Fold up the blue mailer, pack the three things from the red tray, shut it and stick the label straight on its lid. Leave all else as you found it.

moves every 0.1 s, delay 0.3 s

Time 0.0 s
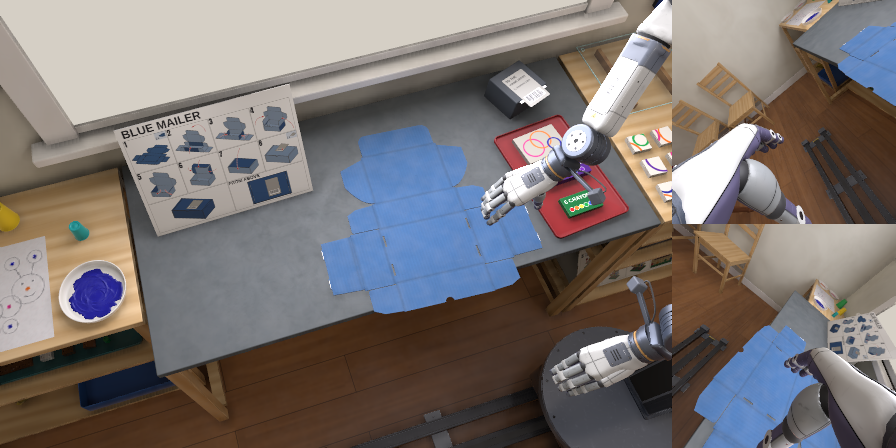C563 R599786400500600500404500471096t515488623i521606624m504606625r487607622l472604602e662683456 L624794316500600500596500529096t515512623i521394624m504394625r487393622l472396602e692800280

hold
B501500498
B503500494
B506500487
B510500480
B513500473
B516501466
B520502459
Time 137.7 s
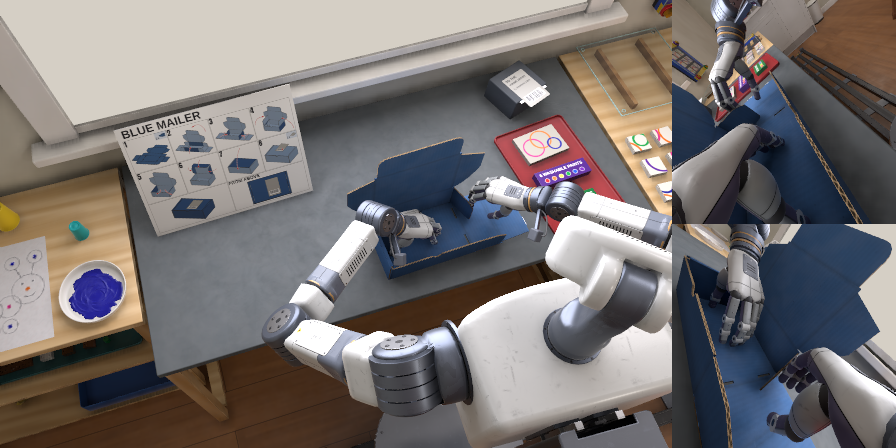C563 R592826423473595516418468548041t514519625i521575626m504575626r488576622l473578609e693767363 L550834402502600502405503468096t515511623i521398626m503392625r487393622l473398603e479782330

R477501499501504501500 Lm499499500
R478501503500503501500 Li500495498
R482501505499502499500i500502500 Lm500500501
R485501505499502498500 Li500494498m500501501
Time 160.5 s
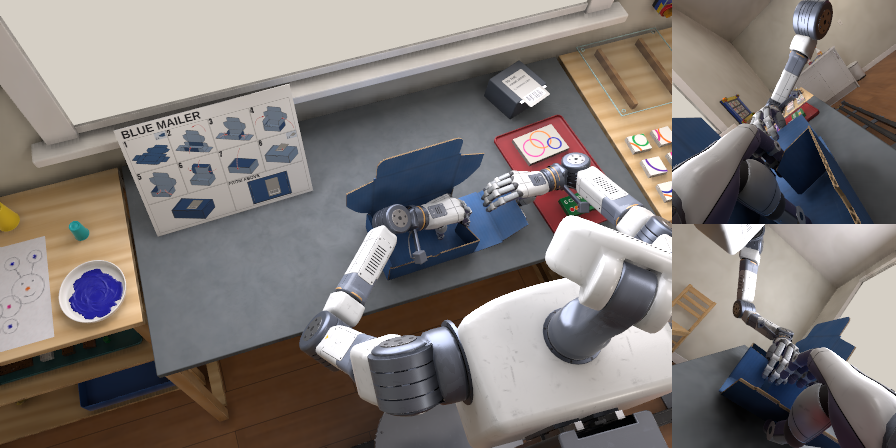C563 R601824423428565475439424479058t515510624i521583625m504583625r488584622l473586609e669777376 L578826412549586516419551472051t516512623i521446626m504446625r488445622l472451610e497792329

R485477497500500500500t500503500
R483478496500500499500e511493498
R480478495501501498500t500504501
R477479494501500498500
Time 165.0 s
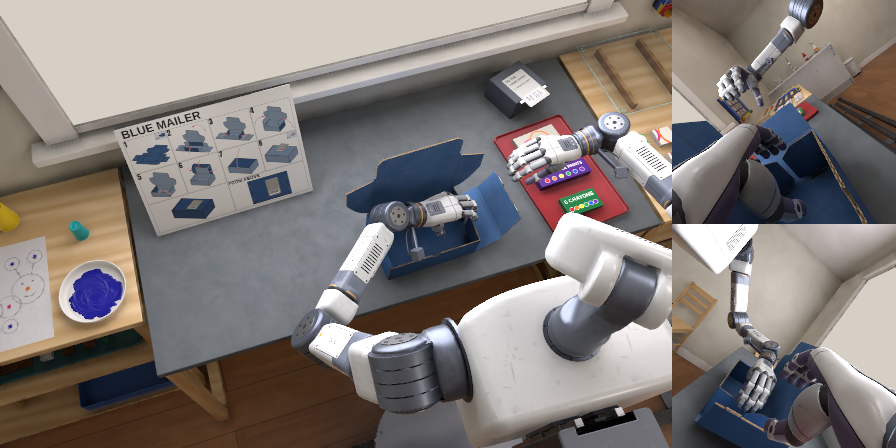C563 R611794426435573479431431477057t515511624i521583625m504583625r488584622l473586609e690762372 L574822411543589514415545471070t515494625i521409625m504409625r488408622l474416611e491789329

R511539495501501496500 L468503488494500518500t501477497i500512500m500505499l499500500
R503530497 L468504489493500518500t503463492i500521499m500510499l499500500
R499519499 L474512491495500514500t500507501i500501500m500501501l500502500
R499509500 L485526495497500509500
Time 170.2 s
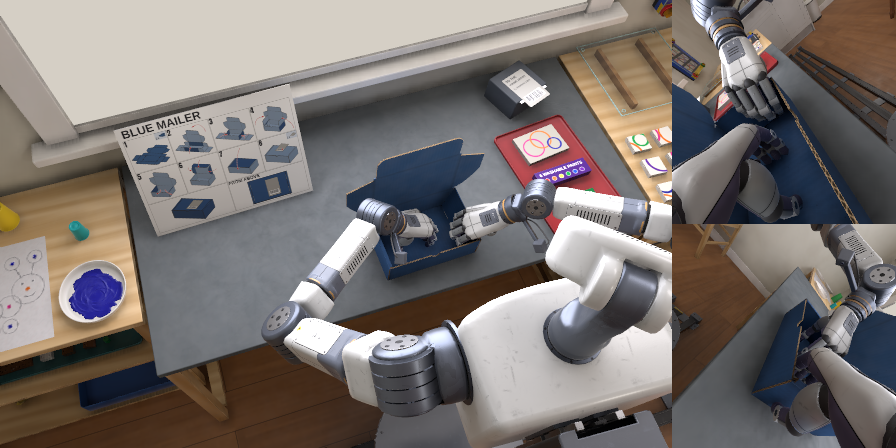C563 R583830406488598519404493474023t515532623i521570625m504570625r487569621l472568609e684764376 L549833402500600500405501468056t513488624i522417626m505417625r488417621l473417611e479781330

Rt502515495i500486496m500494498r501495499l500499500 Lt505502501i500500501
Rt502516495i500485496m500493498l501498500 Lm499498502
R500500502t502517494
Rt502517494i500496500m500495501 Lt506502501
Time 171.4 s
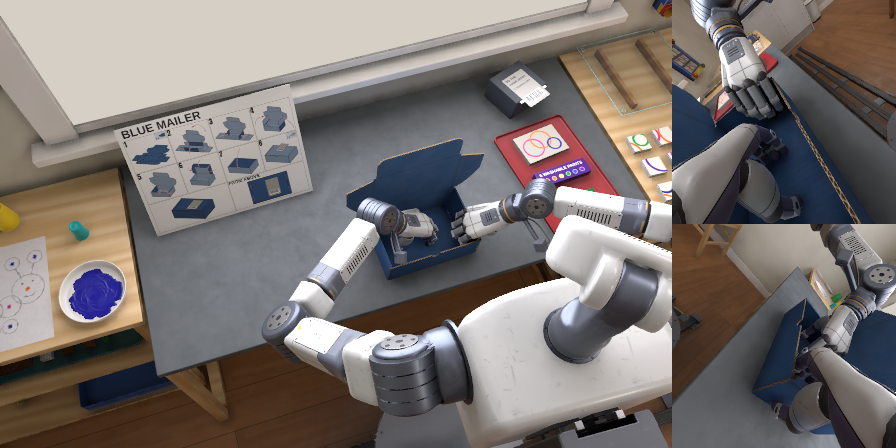C563 R584830406488598519404493474013t515535623i523563625m505563623r488565621l472565609e685764376 L549833402500600501405501468057t514489624i521418626m504416625r488417621l473417611e479781331

hold
hold
Li500500501
R499499501
Lm500499501
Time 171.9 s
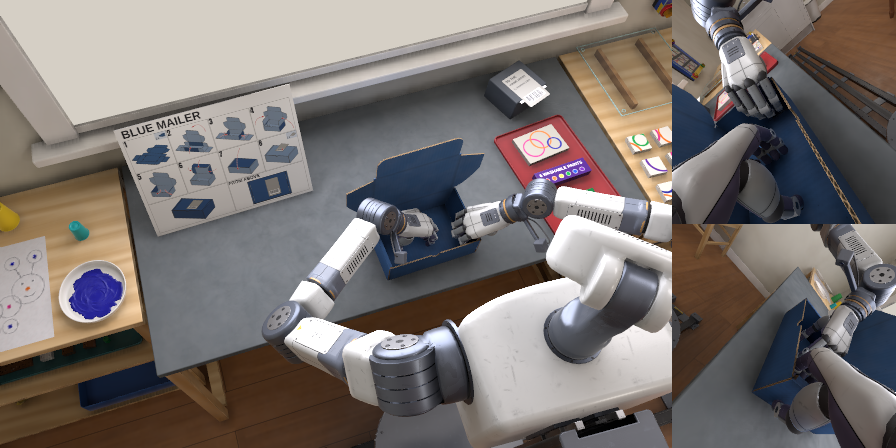C563 R584830406488598519404493474013t515535623i522563625m504563623r488565621l472565609e685764376 L549833402500600501405501468058t515489624i521416625m504416625r488417621l473417611e479781331

Lt507502500
Li499501500
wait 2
R500499501498501505500 Lt503500501m501499501
R501499501497501510500
R502499501496500512500 Lt501499501
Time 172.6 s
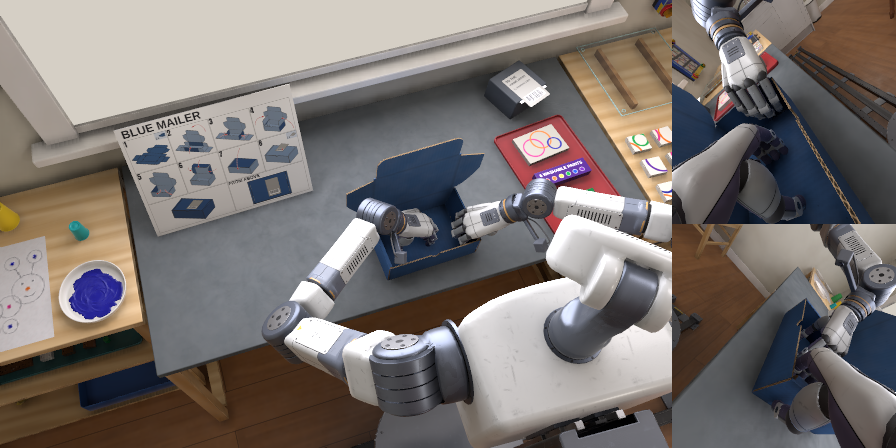C563 R584830406488598519404493474013t515535623i522562625m504563623r488565621l472565609e685764376 L549833402501600501405501468059t518491624i521417626m503417625r488417621l473417611e479781331

R502499502496500512500 Lt500499501l499497499
R502499502496500512500 Lt497496500i500502500m500501500l499498498
R502498502496501512500 Lt497489499i500506500m500503500
R502498502496501512500i499489496l500498500 Lt498481497i500509499m500505499
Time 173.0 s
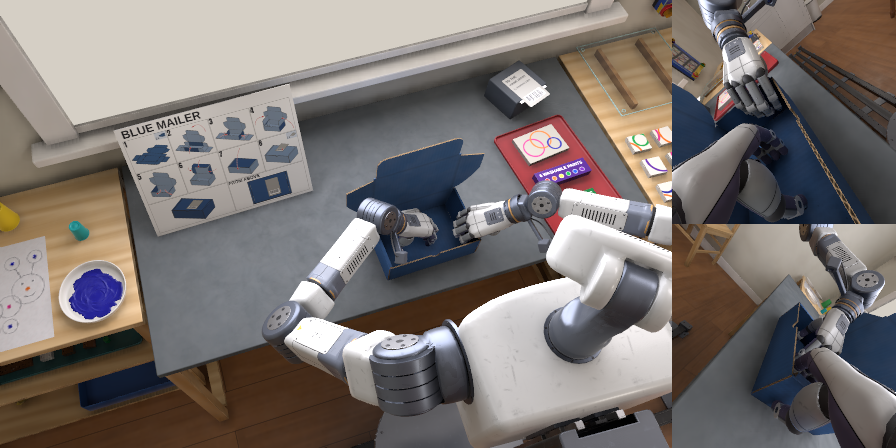C563 R584830406478596515405482475012t515534623i522561625m504563623r488565621l472565609e687765374 L549833402500600501405500468059t519491625i521417626m504417625r488417621l473417611e479781331

R502498502496501512500i499488495 Lt498478497i500511499m501507499
R502498502497500508500 Lt499483498i500509500m501504500l500499500
Lt499494499i500505500m501500500
R501499502 Lt499504501i500502500m500498501
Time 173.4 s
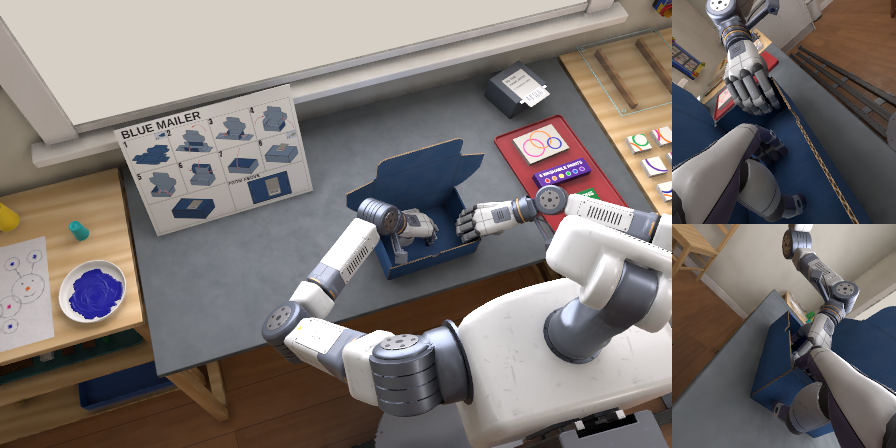C563 R584830406463592510409466477012t515534623i522560624m504562623r488565621l473568610e688768369 L549833402500600500405500468055t517488624i520418625m503418625r488417621l473415609e479781330

Lt499509501i501500500m500497500
Lt499510502i501499501
Lt499512502
Lt499512502i501498501m500498501
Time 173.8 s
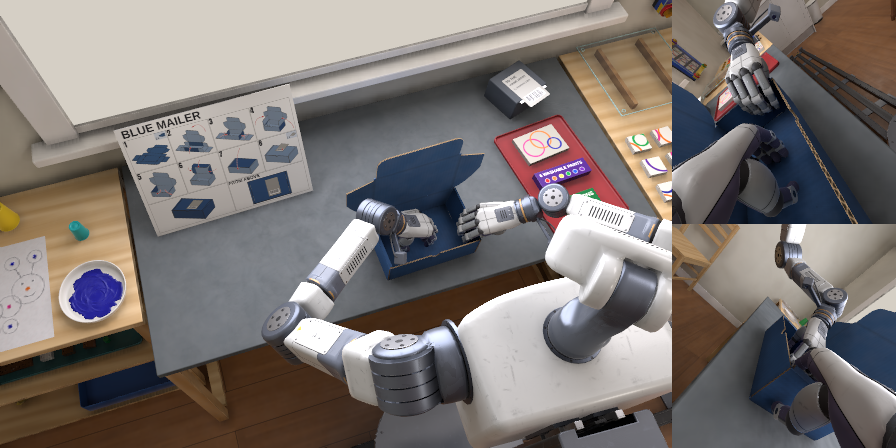C563 R584829406457590508411460477012t515533623i521559624m504562623r488565621l473569610e688770367 L550833402502600500405502468037t516473623i520421625m504421625r488417621l473414609e479781330

Rt501511497i499498499m500501501r499500500l500497499 Lt499512501
Rt503525491i499490497m500497500r500498500l500496499 Li500497500m500499500
R500499501501501498500t505536482i499483493m500493498r500496499
R498500501503501491500m500491496l500496499 Lt499508501
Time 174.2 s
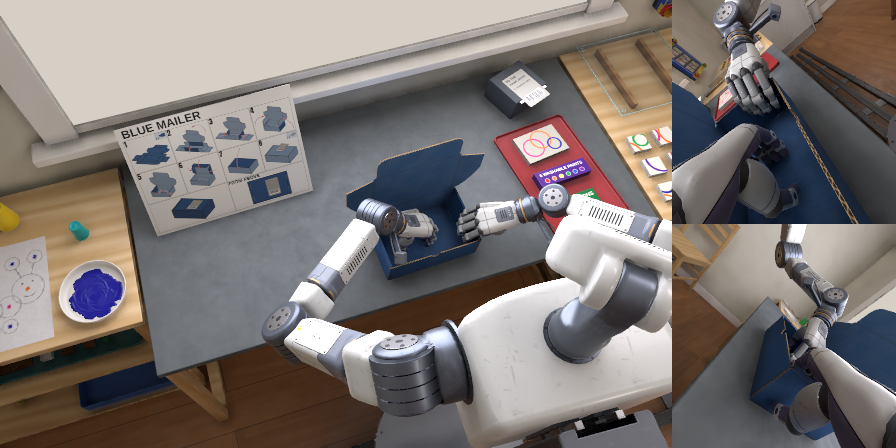C563 R584829406457590508411460477012t515533623i521559624m504562623r488565621l473568610e688770367 L549833402501600500405501468042t516477623i521421625m504419625r488417621l473414609e479781330

R496500500505501486500t505535482i499482492m500491496r500495499
R495500499505501485500i498483493e497481521
R495500499505501485500m501493498r500496499l499498500 Lt500506501
R494500499505500485500r500497499
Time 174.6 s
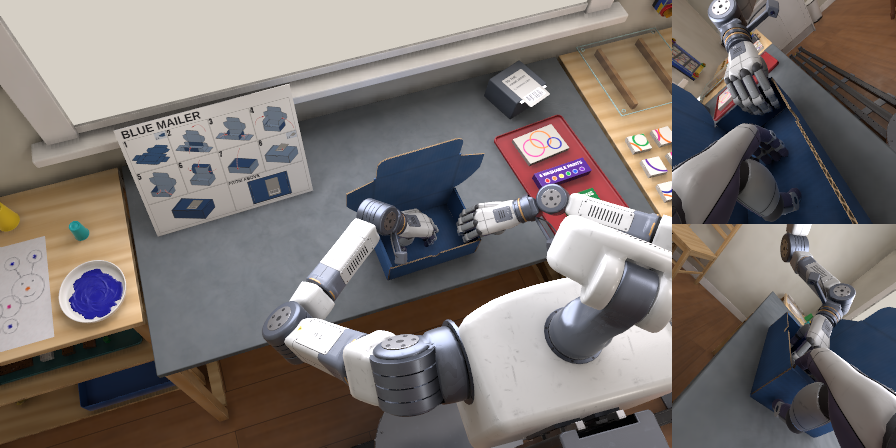C563 R585830406465593511408469476007t515537623i522558624m504561623r488564621l473568609e688768369 L549833402501600500405501468047t515482623i520421625m504418625r488417621l473414609e479781330

R495500499504500489500t504533483l500499500
R496500500l500499500
R497500500500501498500t504535482i500485494m500494498
hold
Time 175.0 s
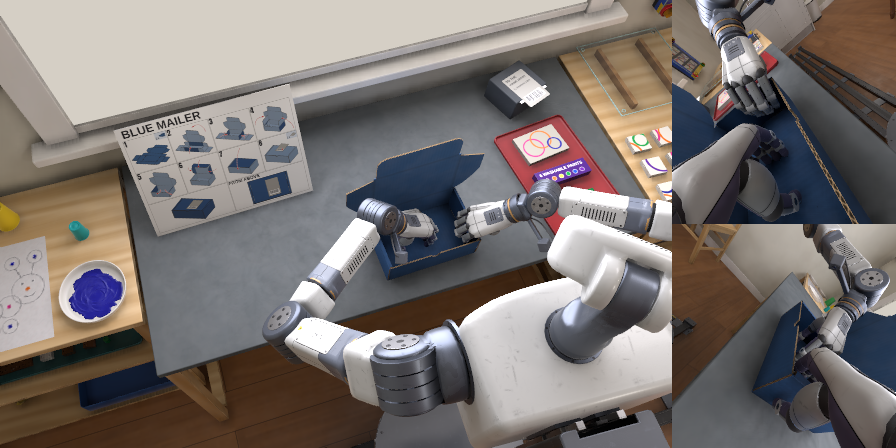C563 R584830406485597518404490474004t515538623i520555623m505558622r488560620l472565609e686762376 L549833402500600500405500468049t515483624i520421625m504418625r488417621l473414609e479781331

hold
hold
Rt504535481i500487494m500487493l500499500
Ri500485493m500486492
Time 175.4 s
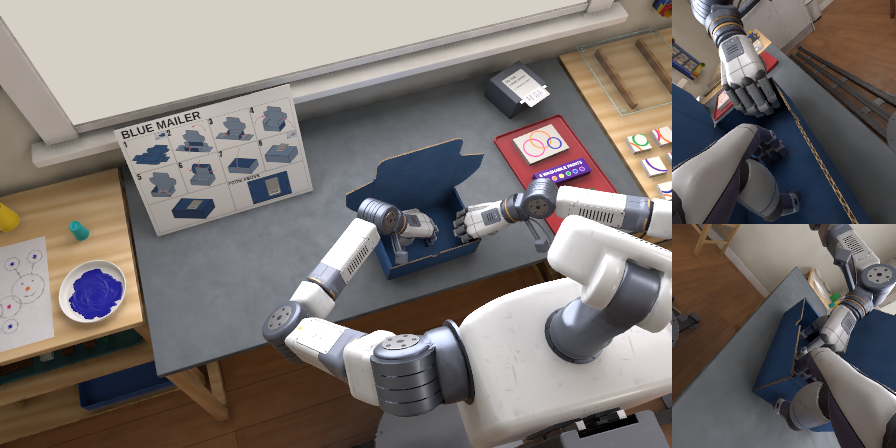C563 R584830406488598519403493475004t515538623i521555623m505558623r487560620l473564609e685762377 L549833402500600500405500468049t515484624i520421625m504418625r488417621l473414609e479781331

hold
hold
hold
hold
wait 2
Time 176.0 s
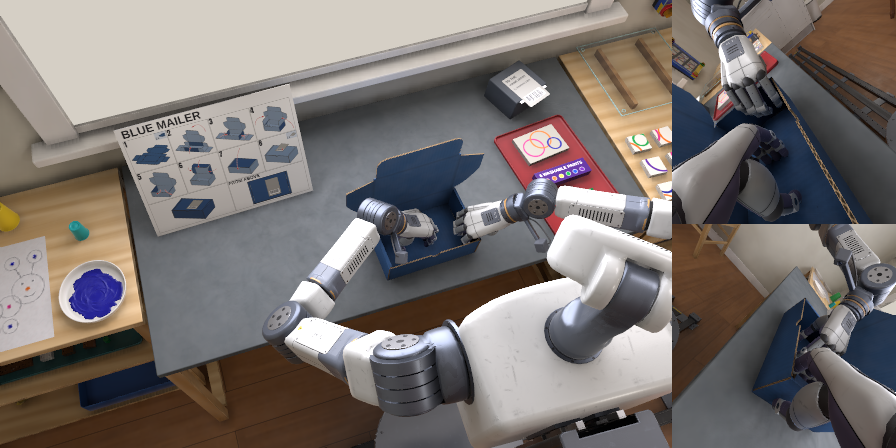C563 R584830406488598519403493475003t515537623i524554623m502557622r487560620l473563609e685762377 L549833402500600500405500468049t515483624i520421625m504418625r488417621l473414609e479781331

hold
R497501500502499494500 L498497497t501490499i501508500m500508500r500510500l500510500
R496501500504499488500 L498480498t502476496i500515498m500512499
R496501499505500485500 L500460500t504463489i500523496m500515498
R498501499505501485500 L502447502t503466487i499520495m500513497
L513449508t498517504i500492502m500498501e499484522
R500500500502500496500 L525457517500500501500
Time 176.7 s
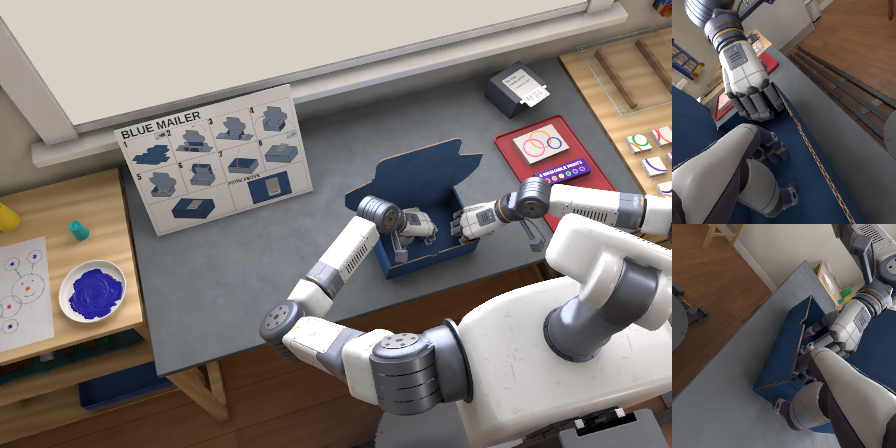C563 R583830407498598522403504474003t515537623i524555623m502556622r487559620l473563609e683762379 L549828401500600499405500468025t516469622i521431624m504427624r488425622l473423609e478780331

R501501501 L529473520t498527508i501487503
L518488513500500501500
L505499504
hold
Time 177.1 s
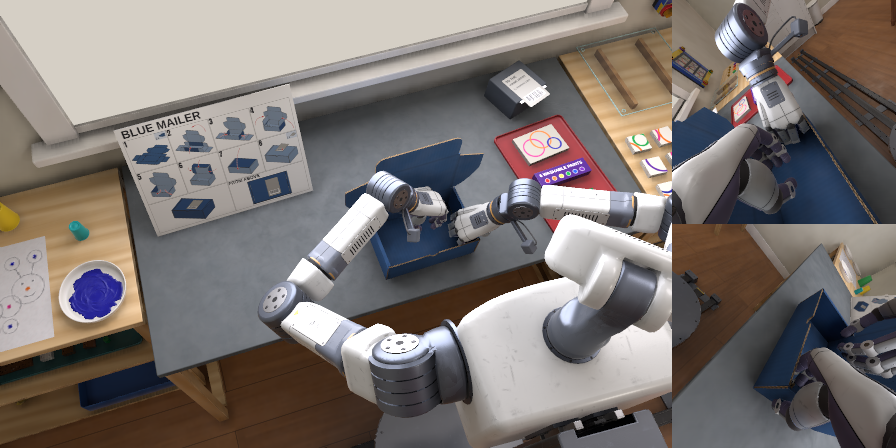C563 R583830406509596526404515475003t516537624i524554623m502556621r487559620l473563609e679762382 L555809406499600500405499468029t515473624i520429625m504429625r488426622l473424609e477774339

L500500500
R500500500 L509497507
R501500499 L520494516501500500500
L531495524
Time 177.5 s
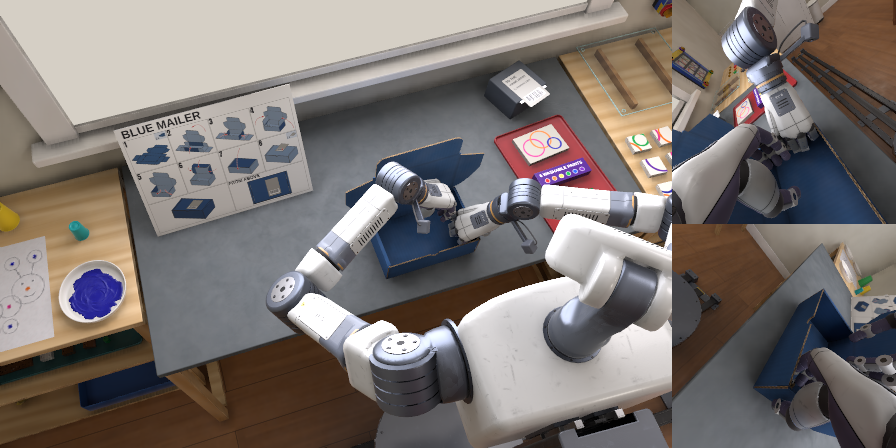C563 R583830406508596526404515475003t516537624i524554623m502556621r487559620l473563609e679762382 L558808407499600500405499468036t515479624i521427626m504428625r488426622l473424609e481774343

R501500500500500499500 L537499526501500501500
R500500500 L529507520
L514515510
L502515502
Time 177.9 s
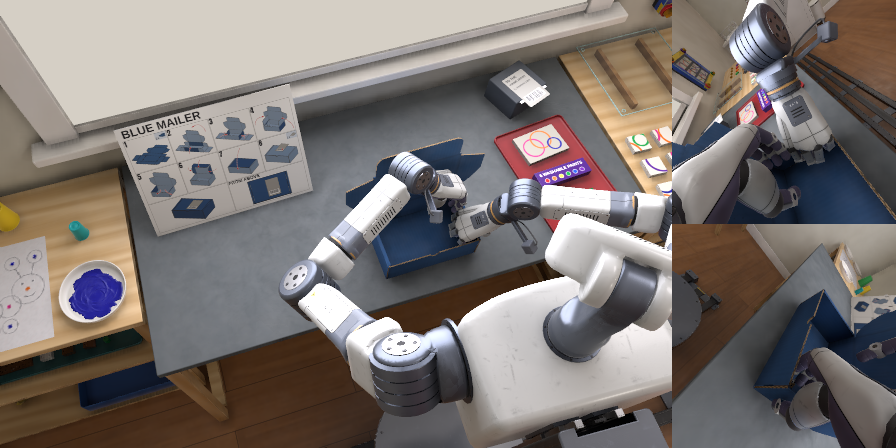C563 R584830406509596526404515475003t516537624i524554623m502556621r487559620l473563609e679762382 L567806414499600500405499468037t515479624i521427626m504428625r488426622l473424609e487773349

hold
hold
L500501500
hold
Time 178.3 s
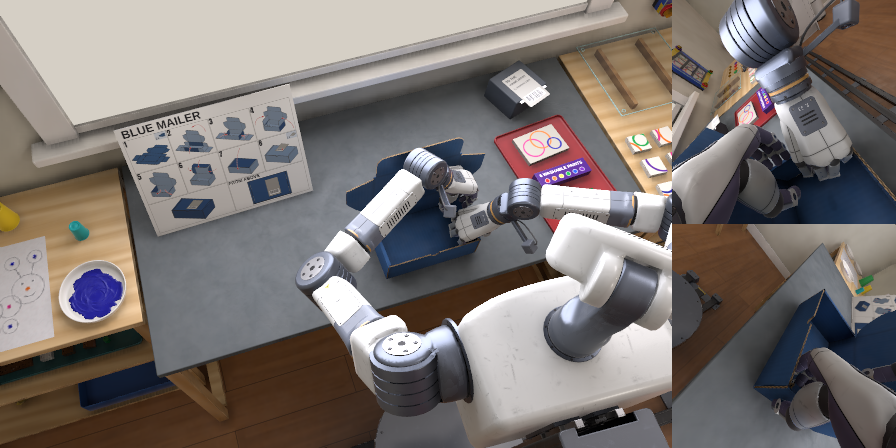C563 R584830406509596526404516475003t516537624i524554623m502556621r487559620l473563609e679762382 L572811418498600501405498468037t515479624i521427626m504427625r488426622l473424609e495774354

hold
hold
R501500499
hold
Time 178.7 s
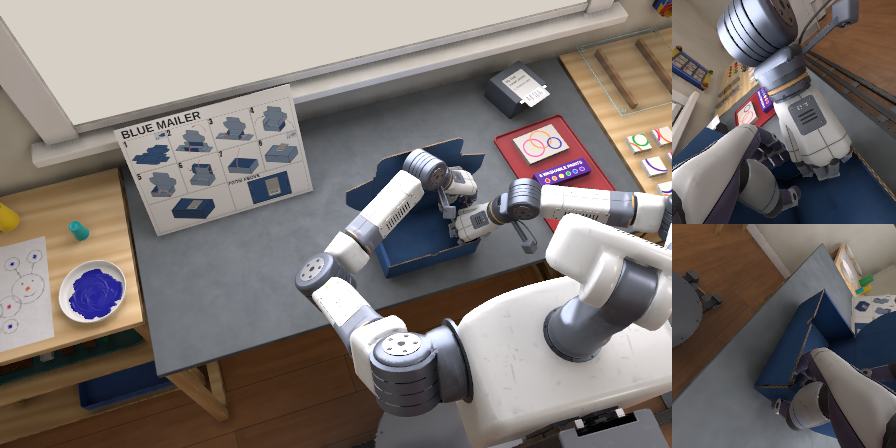C563 R584830406509596526404516475003t516537624i524554623m502556621r487559620l473563609e679762382 L572811418498600501405498468037t515479624i521427626m504427625r488426622l473424609e495774353

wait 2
L501505501500502500500
L501511501500503500500
L500514500
L498513500
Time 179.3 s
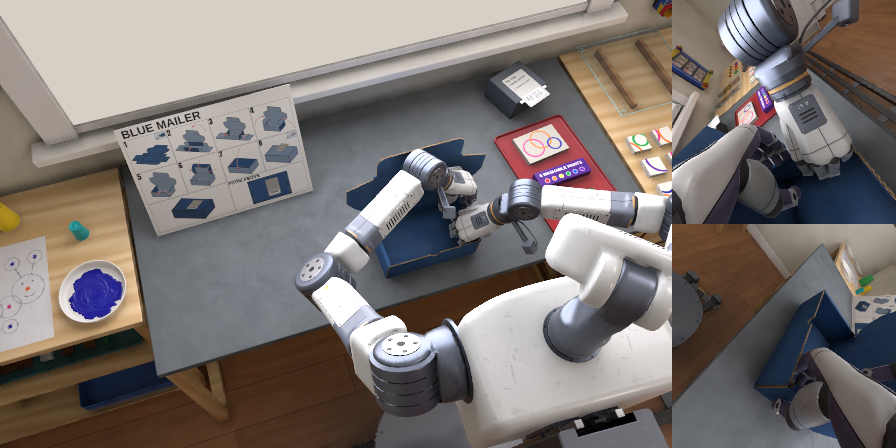C563 R584830406509596526404516475003t516537624i524554623m502556621r487559620l473563609e679762382 L572811418498600501405498468037t515479624i521427626m504427625r488426622l473424609e495774353

R499502500 L498511499
R499505500 L497513499m499498501
R499507500 L498512499i500496500
R500509500 L498513500m499495503
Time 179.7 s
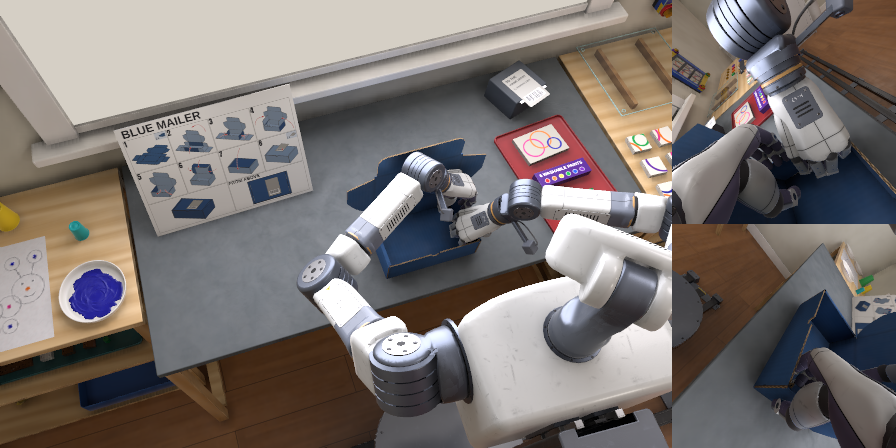C563 R584830406509596526404516475003t516537624i524554623m502555621r487559620l473563609e679762382 L572815419499600502404499470035t515479624i521429625m505429624r488426622l473424609e496775353

R500511500 L499514500i500495501m500494503
R500513500 L499514500i500495501m500493503
R500514500 Li500494501m500492504
R501515501 L499514501i500494501m500491504
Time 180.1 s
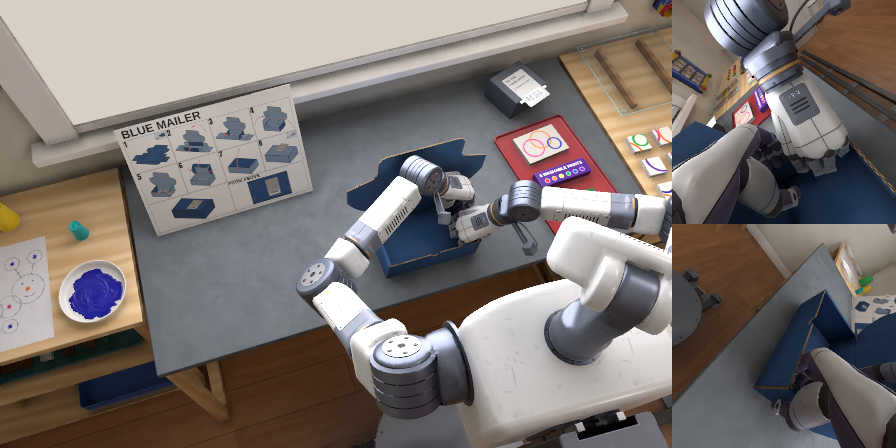C563 R584830406509596527404515475003t516536624i524553622m502555621r487559620l473563609e679763382 L572816418500600503404501470034t515479624i521430625m504431623r488427621l473424609e495776352

Li500493501m500491504
R501513501 Lm500490504
R501510501 Li501495500
R501506501 Lm500490503
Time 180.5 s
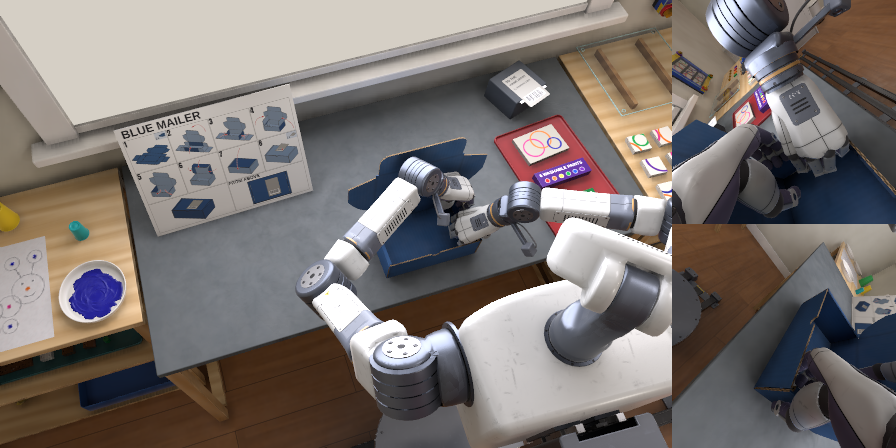C563 R584831406509596527404515475003t515535624i524552622m503553620r487559620l473563609e679763382 L572816418500600504405501470035t515479624i521428625m504430625r488427621l473424609e495776351

R500502500
R500500500
R499499500 Li500499500m500491502
hold
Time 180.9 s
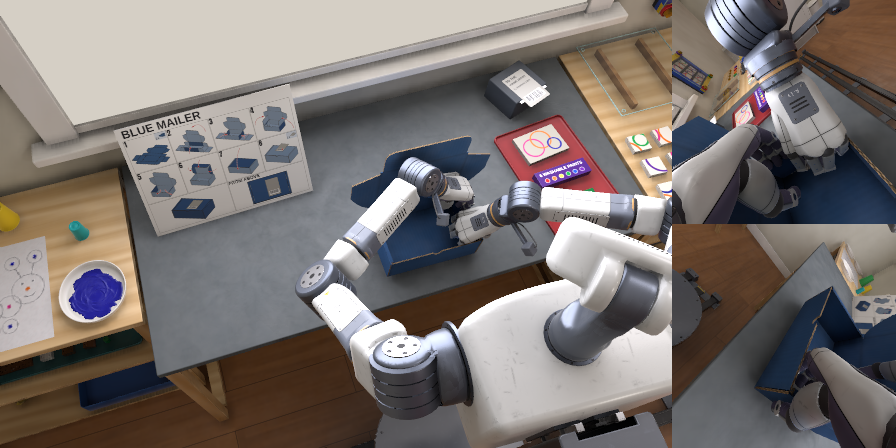C563 R584831406509596526404516475003t515534624i524552622m502554620r487559620l473563609e679763382 L572817418500600503405501470038t515479624i521424625m504428626r488427621l473424609e495776351

R499500500 Li499501501m499491502
hold
Li499502500
L500507500i500503499m499491501
L501502500
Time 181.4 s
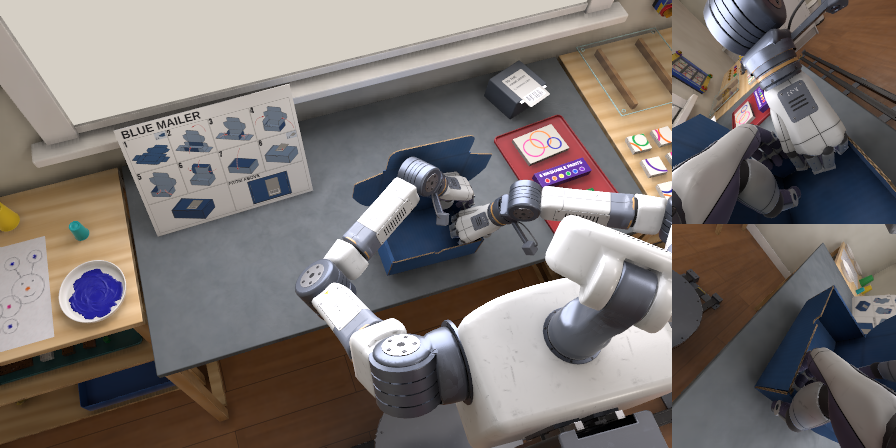C563 R584831406509596526404515475004t515535624i524553622m502554621r487559620l473563609e679763382 L572817418500600503404501470038t515479624i521424626m504427626r488427621l473424609e495776351

L502496500498501503500
L504490501
L505486501
L505487501m500497501
L503492501m500502500
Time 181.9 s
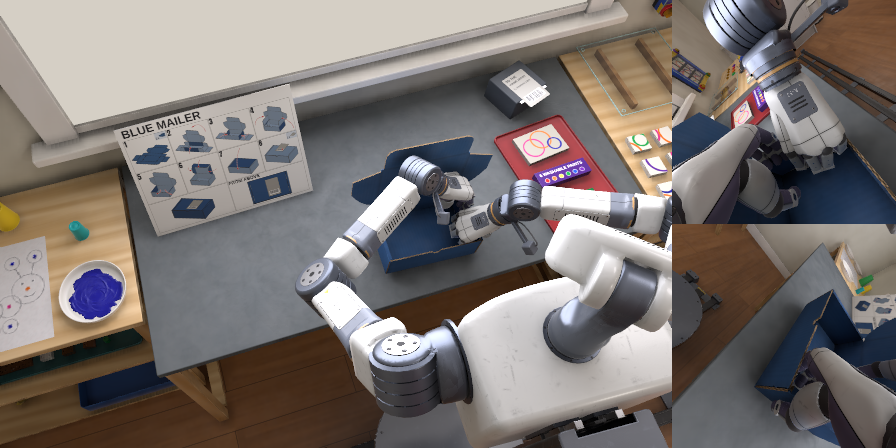C563 R584831406509596525404515475003t516535624i524553622m503553620r487559620l473563609e679763382 L571817418499600502404499471038t515479624i521427625m504424626r488427621l473424609e495776352

R500500500500500500500 Lm501507499
L500499501
Lm500505499
Lm500502499
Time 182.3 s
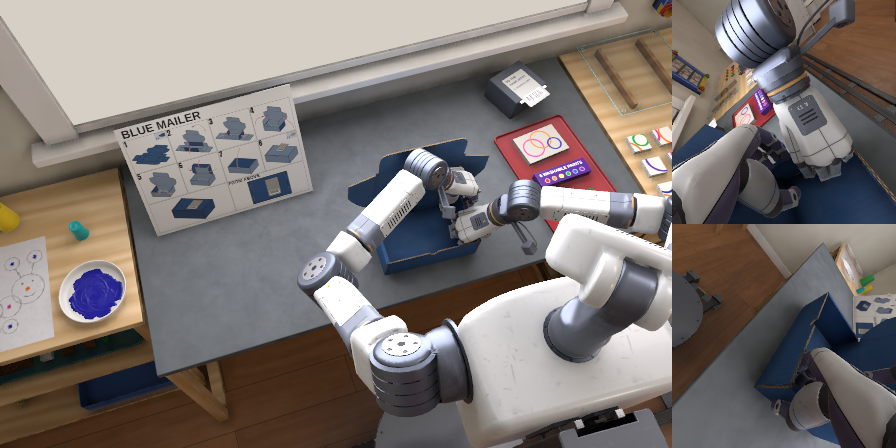C563 R584831406509596525404516475003t516535624i524554623m503554621r487559620l473563609e679763382 L573812419498600501404498471041t515479624i521427625m503420627r488427621l473424609e496774354

L500501500
L502505500500502500500
L503510500500504500500
L502512500
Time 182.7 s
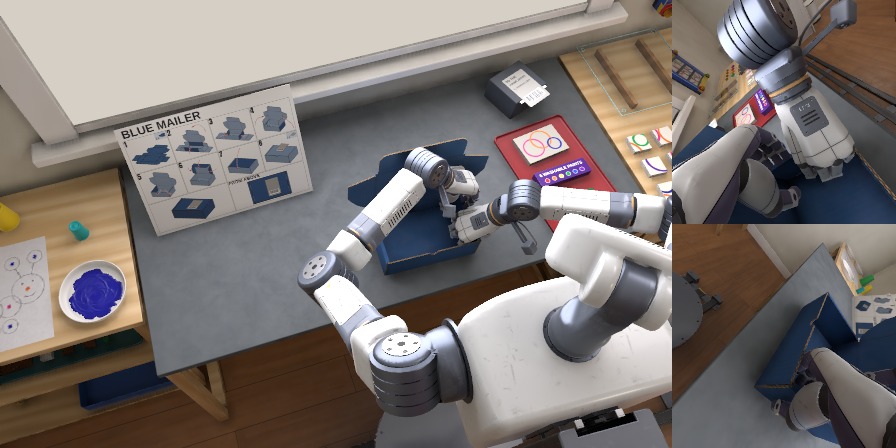C563 R584830406509596525404516475003t516535624i524554623m503554621r487559620l473563609e679763382 L573811419498600501404498471037t515479624i521427625m504427625r488427621l473424609e496774354

R500501500 L499512499
R500503500 L497512499
R500506500 L496514499i500498501
R500508501 L495516499
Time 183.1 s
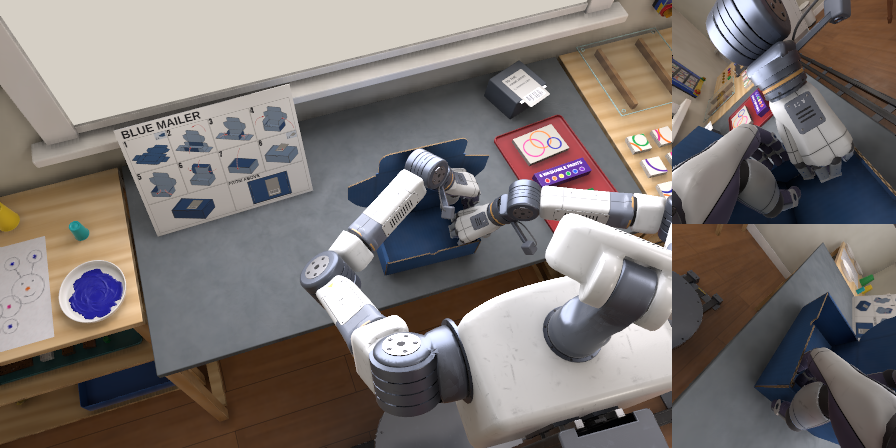C563 R584831406509596525404516475003t516536624i524554623m502554621r487559620l473563609e679763382 L574814419498600502403499475037t515479624i521428625m504427625r488427621l473424609e497774354

R500510501 L495518499
R501513501 L495520499i500497502
R501514501 L495520499
R501515501 L494520499i501496502m500499501
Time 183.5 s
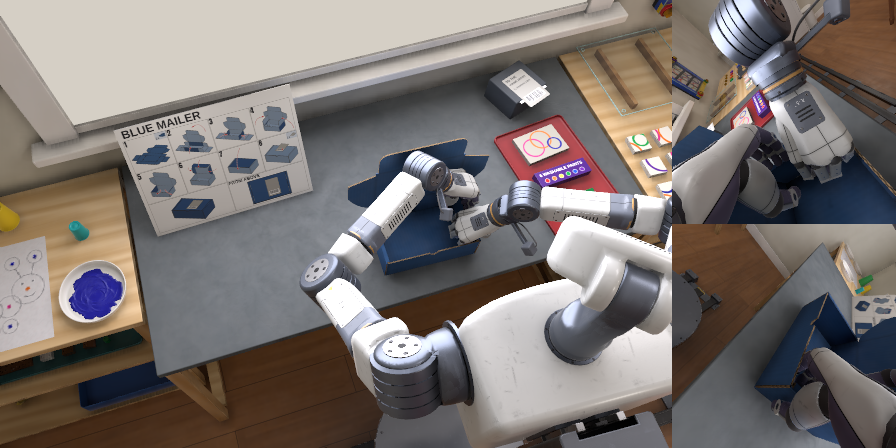C563 R584831406509596526404515475003t516535624i524553622m503554620r487559620l473563609e679763382 L574814419500600503403501475036t515479624i521429624m504427625r488427621l473424609e497775354

R501516501 Li501495502
hold
Li502495502
R501511501
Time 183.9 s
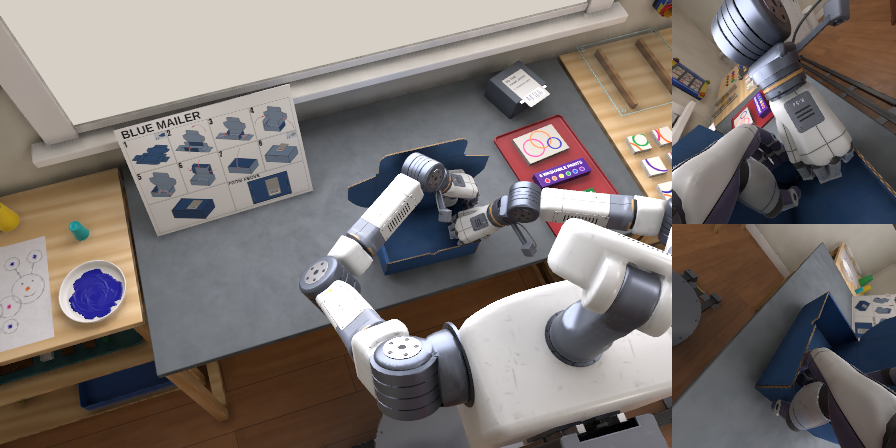C563 R584831406508596526404515476003t515535624i524553622m503553620r487559620l473563609e678763382 L574815419501600503403502474036t515479624i520429625m504427625r488427621l473424609e497775353

R501507501 Li502495502
R501504501
R501501501 Li501494502m500500499
hold
hold
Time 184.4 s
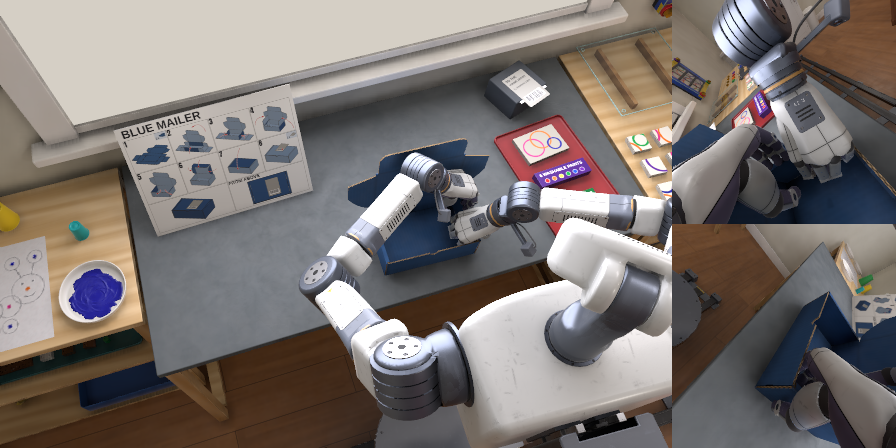C563 R584831406509596526404515476003t515535624i524553622m503553620r487559620l473563609e678763382 L574815419502600503403502474037t515479624i521428625m504427626r488427621l473424609e497775353

Rt503529487i497490496m502492496 L496514498t500506500i500488501m500494500r500494500l500495500
Rt501510497i499496499m500497499 L496508498t500515500i500476500m500485501r500486500l500486500
Rt500499500i500501500m500501500r500501500l500501500 L498499499i501474499r500486500
Rt500497500i501503500m499504500r500504500l500504500 L500491499499499503500i501475498m500491500
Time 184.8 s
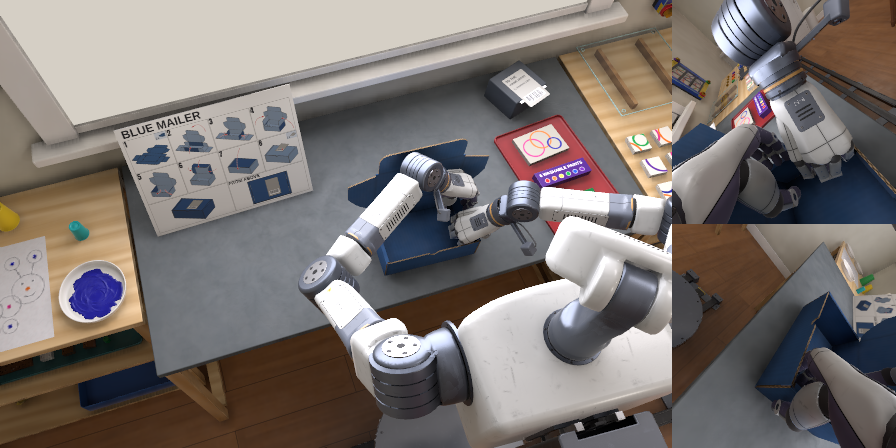C563 R584831405509596525404516475003t515535624i524554623m502554621r487559620l473563609e679763382 L574815419502600503403503475037t515479624i522428625m504427625r488427621l473424609e497775353

Rt500496499i501505500m499506500r500506500l500506500 L494485496498495501500i500489498
Rt500482500i500520502m499518503r500512501l500515501 L483482489497490499500i499506501
Rt500472500i498536501m499528504r499526502l499522501 L471481482495485497500i499511501
Rt500465500i500540502m500538504r499530503l499527497 L466478478495483496500i499510501
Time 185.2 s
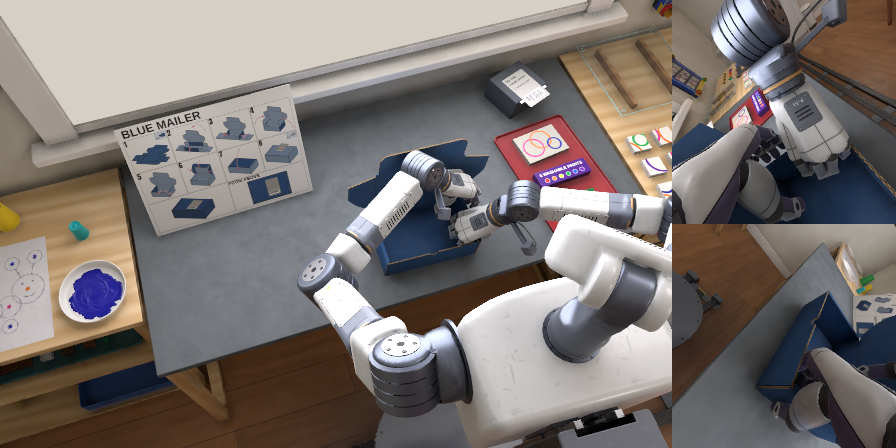C563 R584831406509596525404516475007t515533624i524555623m503555621r487560620l473565609e679763382 L573813418499600501403499474070t515493624i522403625m504413626r488413622l473410609e496774354

Rt500472499i498531500m499532502r500526502l499525492 L463476477494481496500i500505500
R500500500t500481498i498524498m502522500r501521499l500516493 L464477477494481496500i500502500
R500489499i497520494m503511500 L464478479493481496500
R499473500i497512495r501508499 L463480481494481495500
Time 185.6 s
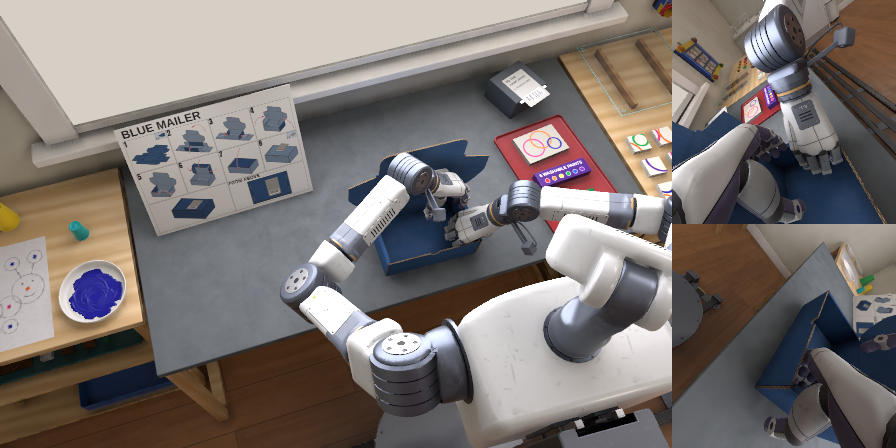C563 R584831406509596525404515475061t515507625i523584625m501583625r486585622l472589609e679763382 L563805412503600496410501457068t515494624i521410625m504412625r488412621l473410609e486774347

R500457499i499501500m501502500 L463483483494481494500
R502453497500501500500i500495502r500501500 L463486485494481493500
R507458501498507502500i501494503 L462489488495481493500
R513470505496514503500 L462492490495482492500
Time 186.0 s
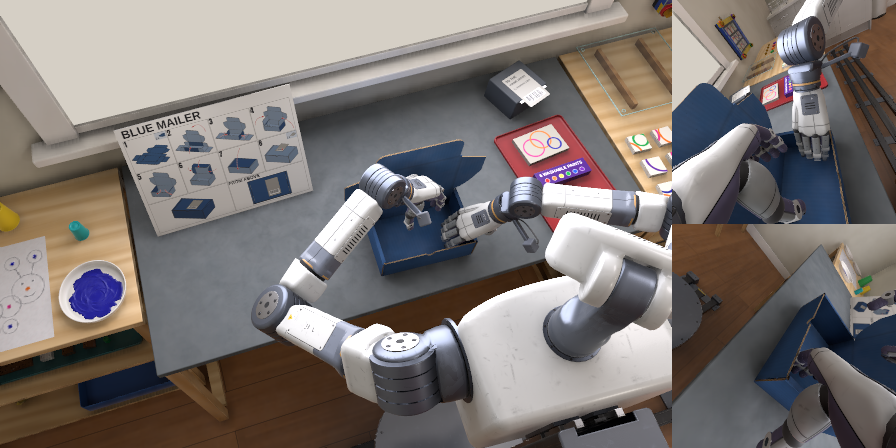C563 R584826406509596525404515475096t515489623i521611622m504605626r487606622l472603603e680761382 L549796403511599490425501434067t515494624i521412625m504412625r488412621l473410609e473773335

R517484508495518504500 L463494491496482492500
R518493509495519504500 L463494491496482491500
R518498509495519504500 L462494491496482491500
R518498509495520505500 L462494492495482491500e481481465
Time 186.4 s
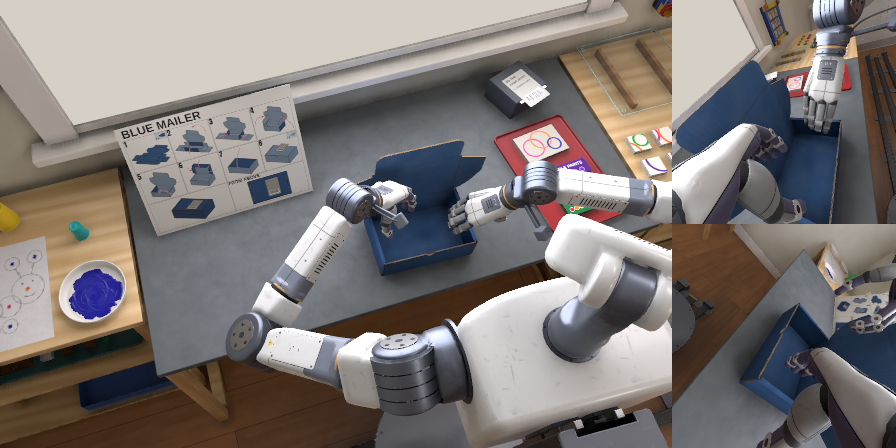C563 R586810406509597522402513484096t515488623i521607624m504606625r488607622l472603603e684755383 L534791398524596487445503417067t515494624i521412625m504412625r488412621l473410609e463770320

R518499510495520505500 L464495494496482492500
R519499512495520505500 L467495496497482491500
R520499514495519504500 L472495500497482490500
R521500516495519504500 L476495505498482490500
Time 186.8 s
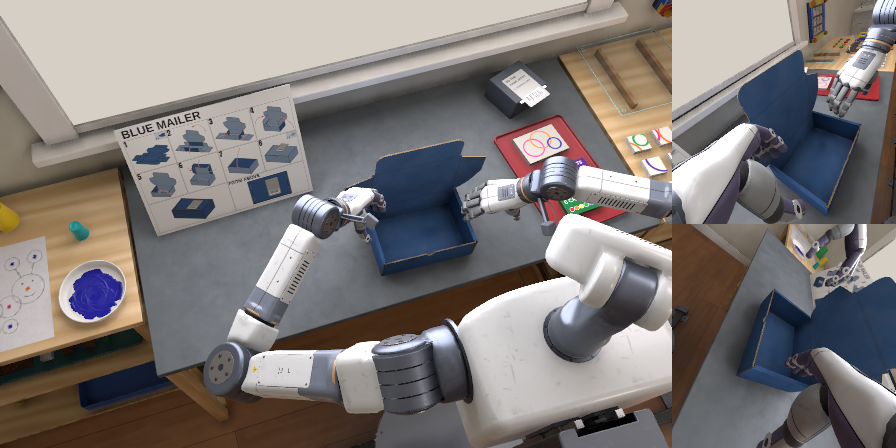C563 R594807409508599513401506510096t515488623i521606624m504606625r487607622l472603603e692753377 L519788394539591490468503405067t515494624i521412625m504412625r488412621l473410609e455765305

R523501520496520504500e511490491 L481495511499483489500
R525501526497520504500 L484495514501483489500
R527502536498519502500 L488495517501483488500
R528505544498517501500 L490496519501483488500
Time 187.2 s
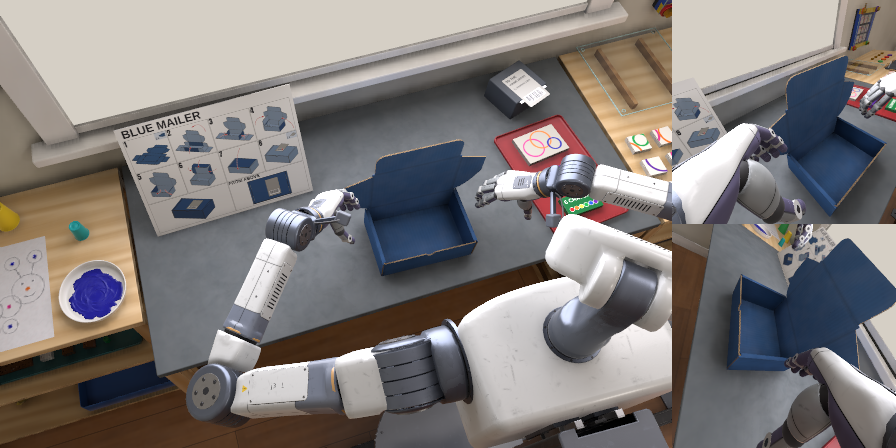C563 R601807414503600504407502536096t515488623i521606624m504606625r487607622l472603603e698750372 L508785394553585498494502400067t515494624i521412625m504412625r488412621l473410609e451759295

R529506550499516500500 L491496521502483488500
R530507552500515500500 L492497520502484489500
R530506552501514500500 L494496516502486490500
R529506552501514500500 L495497512501489493500
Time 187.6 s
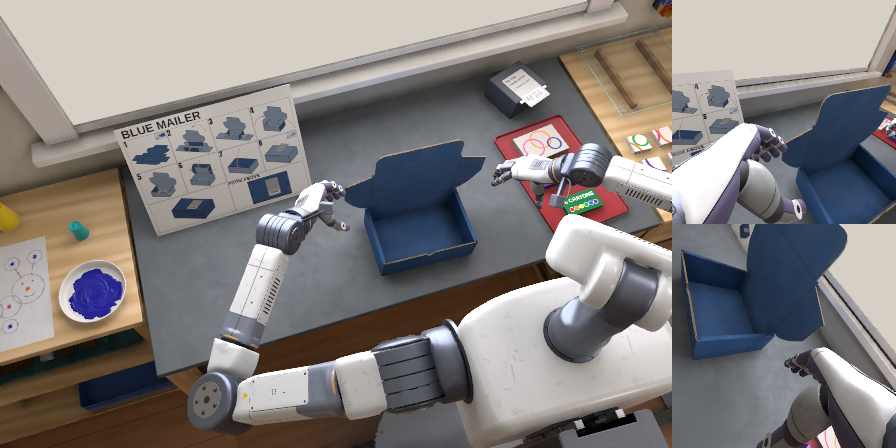C563 R612808427500600500420500560096t515488623i521606624m504606625r487607622l472603603e700747370 L503783401565575513518502402067t515494624i521412625m504412625r488412621l473410609e452761292

R529506551501515500500 L498499506501494496500
R529506551501515500500 L499500503
R529505552501515499500
R528506550500514499500
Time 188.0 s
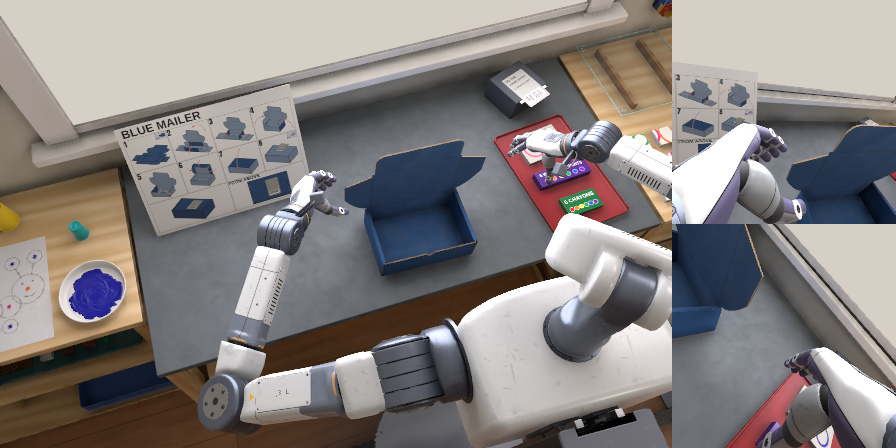C563 R624810448500600499434500575096t515488623i521606624m504606625r487607622l472603603e697749373 L500781409570565528537500407067t515494624i521412625m504412625r488412621l473410609e455766293

R523504542500512500500
R518504532501509500500
R510502518501505499500
hold
